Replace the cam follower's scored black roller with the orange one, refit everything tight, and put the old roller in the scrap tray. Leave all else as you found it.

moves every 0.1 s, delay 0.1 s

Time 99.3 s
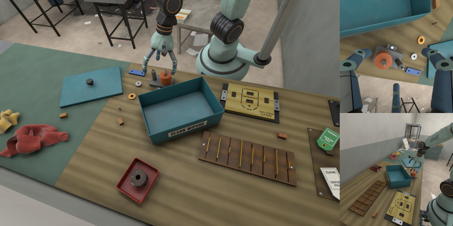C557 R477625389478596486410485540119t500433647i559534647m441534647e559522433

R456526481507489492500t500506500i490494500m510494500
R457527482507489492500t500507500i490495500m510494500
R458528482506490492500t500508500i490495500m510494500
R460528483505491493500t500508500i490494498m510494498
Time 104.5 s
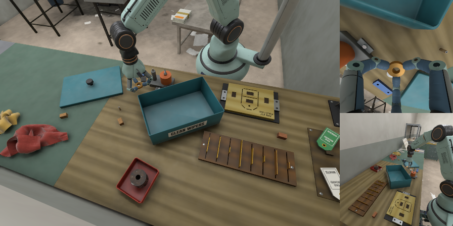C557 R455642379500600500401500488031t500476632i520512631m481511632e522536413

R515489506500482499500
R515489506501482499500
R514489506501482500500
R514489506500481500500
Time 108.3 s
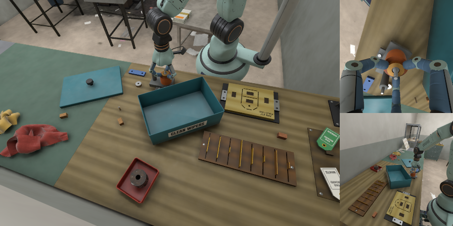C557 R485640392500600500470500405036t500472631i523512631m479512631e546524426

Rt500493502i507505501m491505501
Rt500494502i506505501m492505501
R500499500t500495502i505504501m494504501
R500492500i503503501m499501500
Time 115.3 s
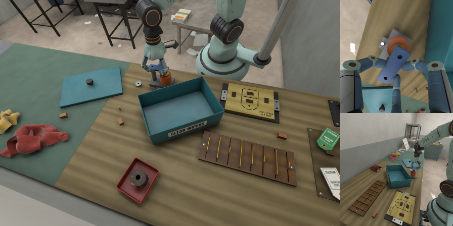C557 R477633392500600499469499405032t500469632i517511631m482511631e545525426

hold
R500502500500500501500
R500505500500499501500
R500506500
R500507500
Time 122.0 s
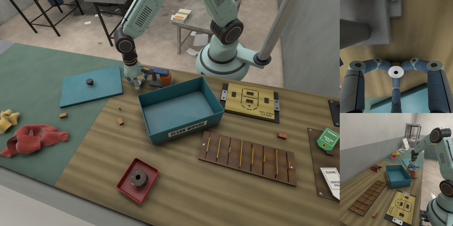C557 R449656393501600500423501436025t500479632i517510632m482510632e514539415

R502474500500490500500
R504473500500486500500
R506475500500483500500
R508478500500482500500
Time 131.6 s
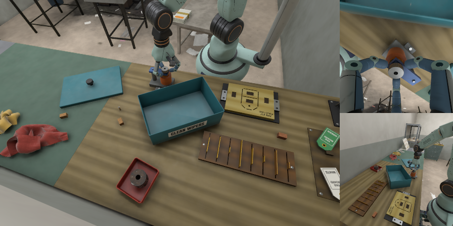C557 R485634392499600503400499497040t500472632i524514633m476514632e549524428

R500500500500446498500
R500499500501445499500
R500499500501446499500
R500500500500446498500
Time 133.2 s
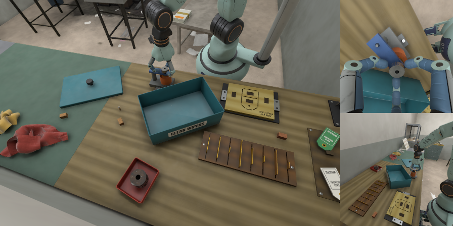C557 R485634392500600502597500524040t500472632i524514633m476514632e549524428

hold
hold
Rt500507500i495498500m504498500
hold
Ri495498500
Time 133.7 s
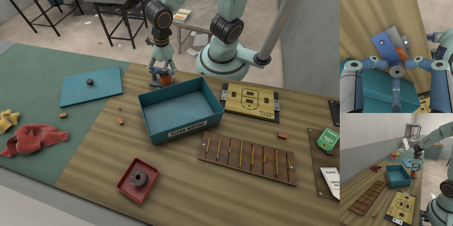C557 R485634392500600502596499528035t500475632i523513633m478513632e549524428

Rt500503500i495497500m504498500
Rt500502500i500500499m504498500
Rt500502500i500500499m504498500
Rt500499499i497498498m501499499
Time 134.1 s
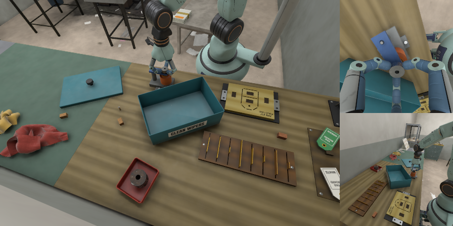C557 R485634392500600502596500527028t500479633i520512633m481511632e549524428

Rt500501498i493496497m504497497
Rt500504497i490494495m506496496
hold
R500499500500512501500m507496496
R500499499500534501500t500505497i491495495m508496495
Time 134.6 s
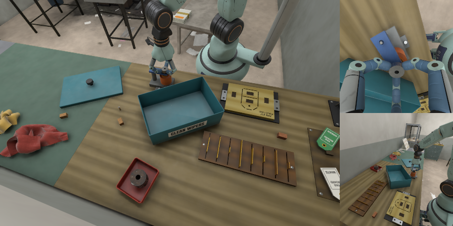C557 R485634392500600502597500525025t500480632i518510632m482510632e549523428

R500499499500549501500t500504498i492496496m507496496
R499499500500554501500
R500500500499555501500i490495495
R500500500499554502500t500506497i489495494m508495495
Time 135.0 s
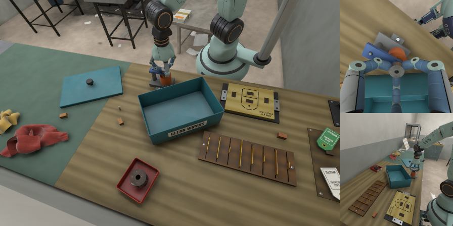C557 R485634392500600503593501464025t500479632i519510632m483510632e549524428

R500499500500554501500t500506496
R500499499500555501500i489495494m509495494
R500500499500554501500
R500500499500554502500
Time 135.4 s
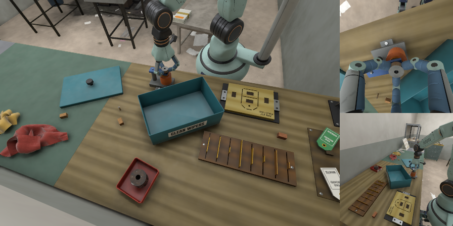C557 R485634392500600502526502404025t500479632i518509632m483509632e549524428

R500499500500554502500
R500499500499555501500
R500500499499554501500
R500499499500554502500
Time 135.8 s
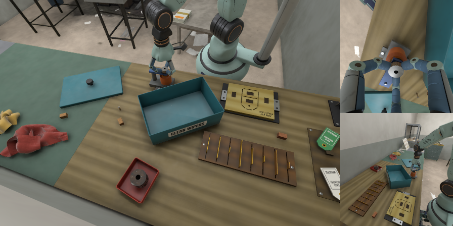C557 R485634392500600502456502410025t500479632i518509632m482509632e549524428

R500499499500554502500
R500500499500555501500
R500500499500554501500
R500499499500554502500
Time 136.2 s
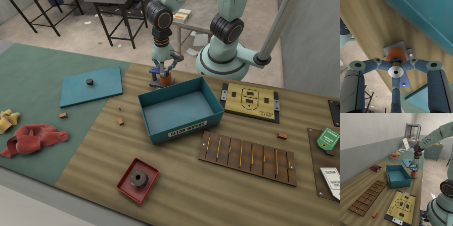C557 R485634392500600502404501471025t500479632i517510632m482509632e549524428

R500499499500554502500i491495495
R500500499499555502500
R500499499499555502500
R500499499500555501500
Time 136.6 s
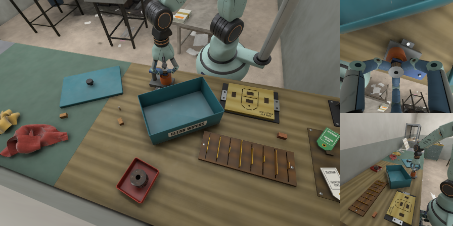C557 R485634392500600502414499551025t500479631i517510632m482510632e549524428

R500500499500554501500
R499500499500554502500
R499499499500554502500
R500499499500554501500
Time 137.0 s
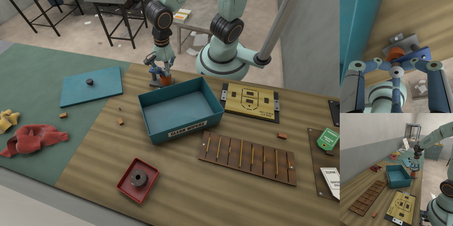C557 R485634392500600502479498598025t500480631i518510632m482510632e549524428

R500500499499555501500
R499500499500555502500
R499499499500542501500
R499499499500520500500
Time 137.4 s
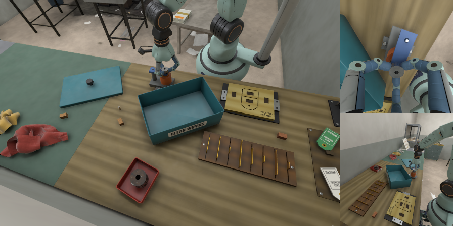C557 R485634392500600503564498577025t500480631i518510632m482510632e549524428

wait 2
Rt500504498i492495495m507495495
Rt500501500i497498499m503498499
Rt500499500i501500500m499500500
Rt500497500i502501500m497502500
Rt500495500i504502500m496502500
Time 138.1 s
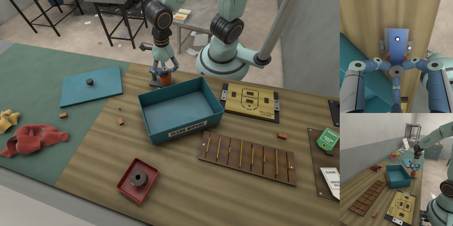C557 R485634392500600503572498570028t500478631i520511633m481511632e549524428

R500500500t500493500i505503499m495503499
Rt500495501i505503499m496502500
Ri502502500
R500500500500496500500
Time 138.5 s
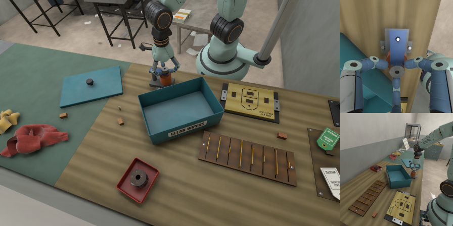C557 R485634392500600503572498570040t500472632i525514632m476514632e549524428

R500500500500477500500
R500500500500457499500m500500501
R500500500500447499500
R500500500500446499500
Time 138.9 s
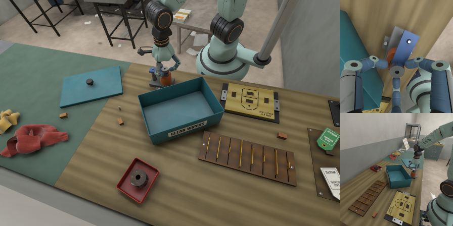C557 R485634392500600502535498594040t500472632i524514633m476514632e549524428

R500500500501446499500
R500500500501445498500
R500500500500446498500
R500500500500445498500
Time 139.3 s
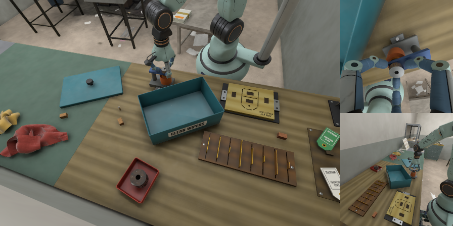C557 R485634392500600502446498584040t500472632i524514633m476514633e549524428

R500500500500445499500
R500500500500445499500
R500500500501446499500
R500500500501446499500
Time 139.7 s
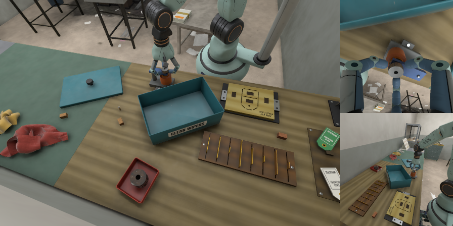C557 R485634392499600502401499516040t500472632i524514633m476514633e549523428

R500500500500446498500
R500500500500446498500
R500500500501445499500
R500500500501446499500
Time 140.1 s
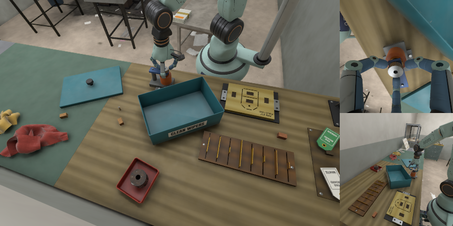C557 R485634392499600502422501438040t500472632i524514633m476514633e549523428

R500500500500446498500
R500500500500446498500
R500500500501445499500
R500500500501446499500
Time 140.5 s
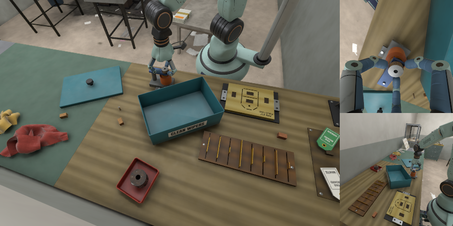C557 R485634392500600502492502400040t500472632i524514633m476514633e549524428

R500500500500446499500
R500500500500446499500
R500499500501446499500
R500499500501446498500
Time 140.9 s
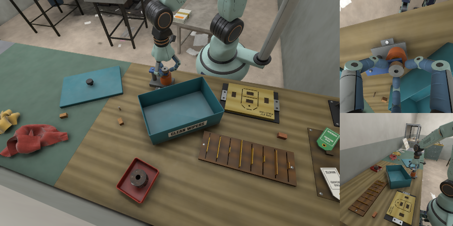C557 R485634392499600502560502420040t500472632i524514633m476514633e549523428

R500500500500445498500
R500500500500445499500
R500500500500446499500
R500500500501449499500
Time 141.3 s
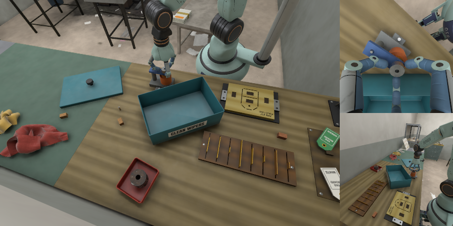C557 R485633392500600502600501491040t500472632i524514633m476514633e549523428

R500500500501469499500
R500500500500489500500
hold
hold
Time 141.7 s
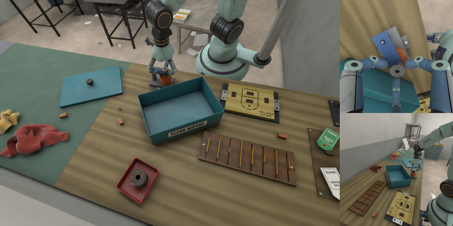C557 R485634392499600502596500529040t500472632i524514633m476514633e549523428

Rt500505500i496497500m505497500
hold
Ri496497500
Rt500503500i495497500m505497500
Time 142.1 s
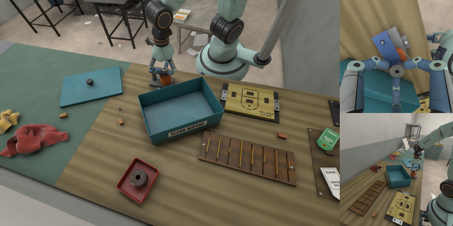C557 R485634392499600502596500529031t500476632i521512633m480511633e549523428

Ri495497500m505497500
Rt500503500i500500499m502499499
R500500500t500503500m500500499
Rt500501500
Rt500501498i493496497m506497497
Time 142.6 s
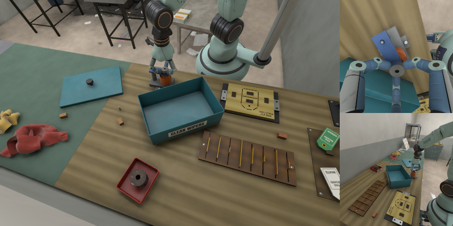C557 R485633392499600502596500529028t500479633i521512633m481511633e549523428

Rt500504497i489494495m511494494
R500500500500504500500t500507496i486493493m513493492
R500500500500523500500
R499500500500543501500m512494493
R499500500500553501500
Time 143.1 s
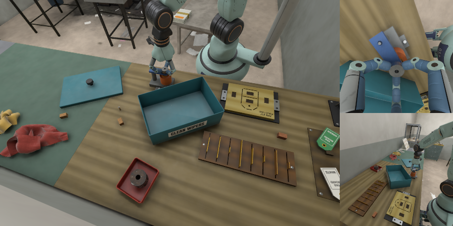C557 R485634392500600503600500505025t500480632i519510632m483510632e549524428

R500500500499554502500
R500500500499555502500
R500500500500555501500
R500500499500555501500
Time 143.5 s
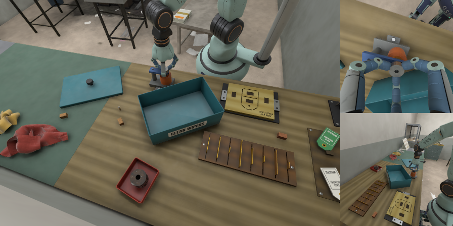C557 R485634392499600502579502438025t500480632i519510632m483510632e549523428

R500500499500554501500
R500500500499555501500
R500500500499555502500
R500500499500554502500i488496494m511494493
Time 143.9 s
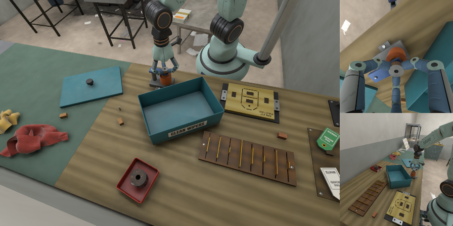C557 R485634392500600502496502400025t500479632i519509632m483509632e549523428

R500500499500554501500
R500500499500554501500
R500500499500555502500
R500500499500554502500
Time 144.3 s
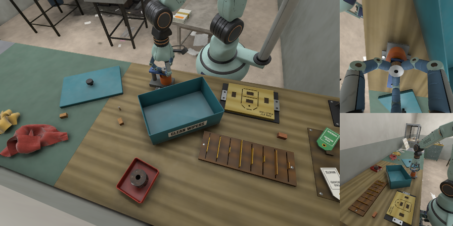C557 R485634392500600503424502435025t500479632i518509632m483509633e549524428

R500500499499554501500
R500500499499554501500
R500500499500554502500
R500500499500554502500
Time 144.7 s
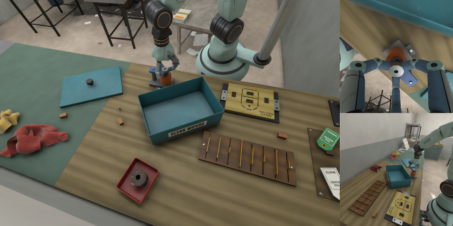C557 R485634392500600502401500511025t500479632i518510632m482509633e549523428

R500500499500555501500
R499500499500555501500t500507496i490495495
R499500499500554502500
R499500499500555502500
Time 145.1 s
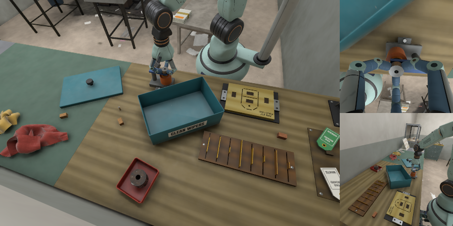C557 R485634392500600502441498581025t500480632i518510632m482509633e549524428

R499500499500555502500
R499500499500555501500
R499500499499554501500
R499500499499554502500
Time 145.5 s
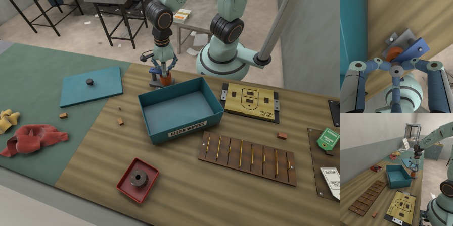C557 R485634392500600502521498598025t500480631i518510633m482510633e549524428

R499500499500550502500
R499500500500532501500
R499500500500511500500
hold
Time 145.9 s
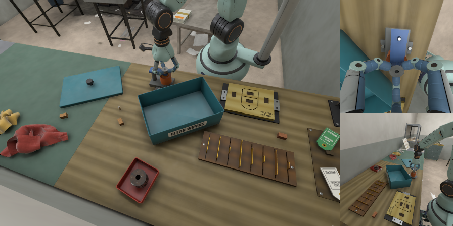C557 R485634392500600502571499570025t500480632i518510633m483510633e549523428

hold
Rt500503498i494497497m507496496
Rt500501500i499500500m501500500
Rt500498500i502501500m498501500
Rt500496500i503502500m497502500
Rt500492500i506503499m493504499
hold
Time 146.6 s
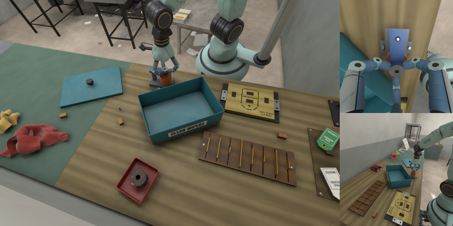C557 R485634392500600502571499570031t500477632i521512633m480512633e549524428

Rt500496501i503502500
Rm499501500
hold
hold
R500500500500488500500m501499500
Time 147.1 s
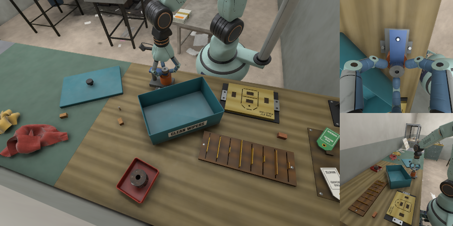C557 R485634392500600502571499570041t500472633i525514633m475515633e549524428

R500500500500466499500
R500500500501451499500
R500500500501446499500
R500500500500445498500
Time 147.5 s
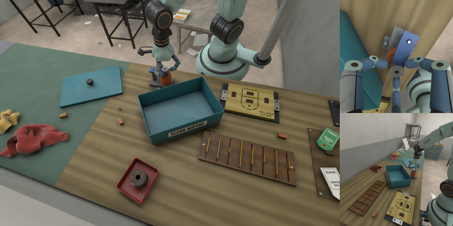C557 R485634392499600503525498597040t500472633i525514633m476514632e549524428

R500500500500446498500
R500500500500446499500
R500500500500445499500
R500500500501446498500
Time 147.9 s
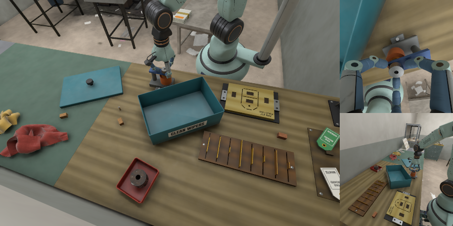C557 R485634392500600502454498589040t500472633i525514633m476514632e549523428

R500500500501446498500
R500500500500446499500
R500499500500446499500
R500499500500446499500
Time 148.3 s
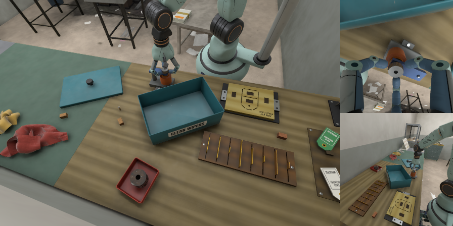C557 R485634392499600502401499516040t500472633i525514633m476514632e549523428

R500500500501446498500
R500500500501446498500
R500500500500445499500
R500500500500445499500
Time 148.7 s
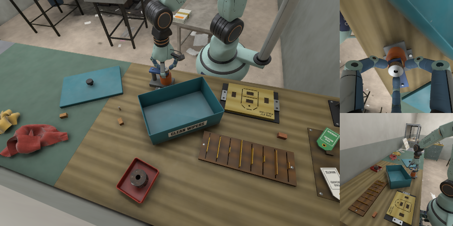C557 R485634392500600502421501439040t500472633i525514633m476514632e549523428

R500500500501445499500
R500500500501445498500
R500500500501446498500
R500500500500447499500
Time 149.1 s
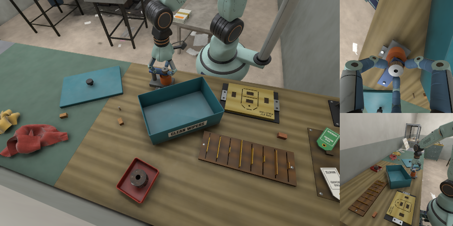C557 R485634392500600503492503400040t500472633i525514633m476514632e549524428

R500500500500445499500
R500500500501445499500
R500500500501445499500
R500500500500445498500
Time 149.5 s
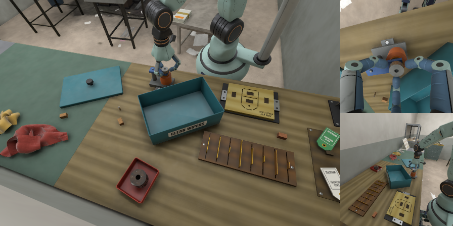C557 R485634392499600502560502420040t500472633i525514633m476514632e549523428

R500500500500446498500
R500500500501446499500
R500500500501445499500
R500500500500458499500
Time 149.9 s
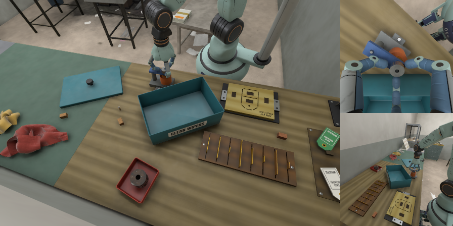C557 R485634392500600503600500501040t500472633i525514633m476514632e549524428

R500500500500480499500
hold
hold
Rt500505500i495497500m504498500
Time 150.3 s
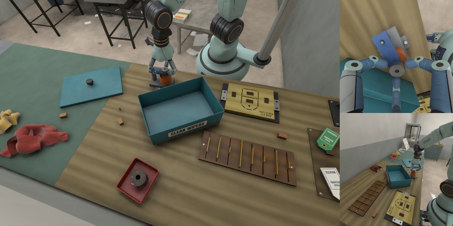C557 R485634392500600503596499529040t500472633i525514633m476514632e549524428

hold
Rt500505500m504498500
Rt500503500i495497500m504498500
Rt500503500i495497500m504498500
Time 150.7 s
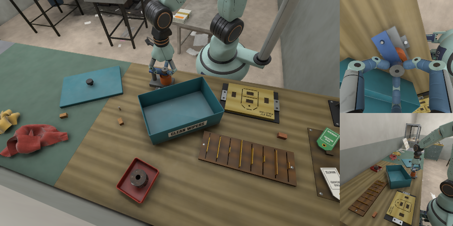C557 R485634392500600503596499529031t500477633i520512633m480512632e549524428

Rt500503500i500500499m504497500
Rt500504500m500500499
Rt500500499i496498498m502499499
Rt500502497i491495496m506497496
Rt500504497i489494495m509495495
R500500500500504501500t500504497
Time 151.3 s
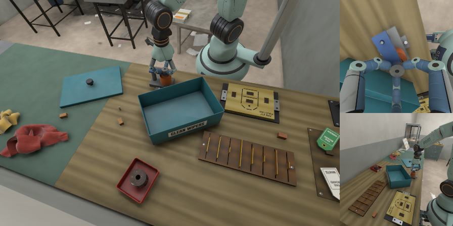C557 R485634392500600503596499528026t500479632i519511633m482510632e549524428

R500499499500523501500t500505497m509495495
R500499499499543501500t500505497i489494494m510495494
R499500500499552501500t500506496i488494493
R499500500500554501500i487494493m510494494
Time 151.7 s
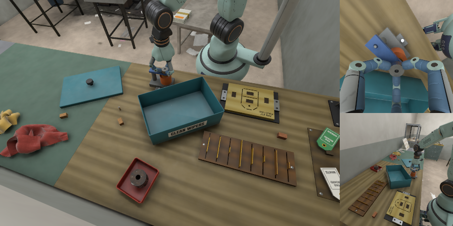C557 R485634392500600502599501485025t500479632i519510633m483510632e549523428

R500499500500555501500
R500499500500554502500
R500500500500555502500
R500500499499555501500
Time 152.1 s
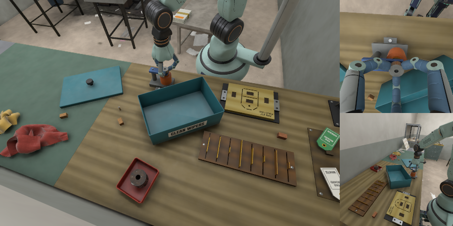C557 R485634392500600503556502417025t500479632i518509633m483510632e549523428

R500500500499554501500
R500499500500554501500
R500499500500555502500
R500500500500554502500
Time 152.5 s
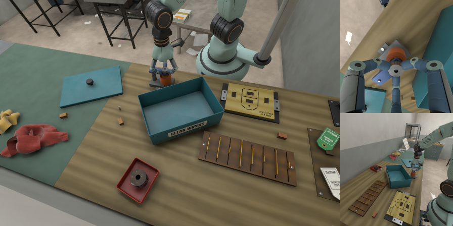C557 R485634392500600502476502403025t500479632i518509632m483509632e549523428

R500500500500555501500t500507496i488496493
R500500499500554501500
R500500499500554502500
R500500500499555502500
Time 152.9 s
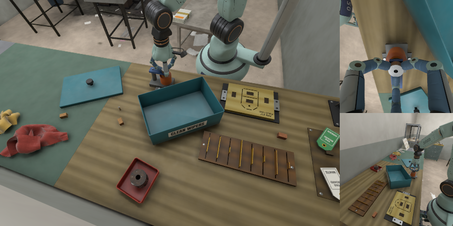C557 R485634392500600503412501452025t500479632i517509632m482509633e549524428

R500500499499554501500
R500499499500555501500
R500499499500555502500i490495494m512495492
R500500499500555502500
